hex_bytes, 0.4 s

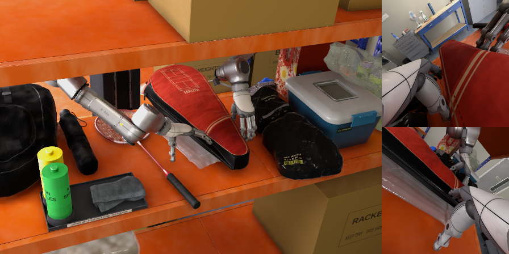R 36 1029 1397, 25 97 -2, 85 -21 48, 104, tips 9 -7 134, 27 139 121, 5 142 128, -15 140 120. L 232 1008 1517, -6 100 -2, -37 0 93, 101, tips 9 8 133, 24 -109 135, 7 -109 135, -11 -110 132. Base. Camera 1064, 3 55 83, 100 -5 0

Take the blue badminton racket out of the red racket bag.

8248DD8358008008000008008008008008008008008008008008008008008008008008008000BE7FE7E87F4800800800800800800800800800800800800
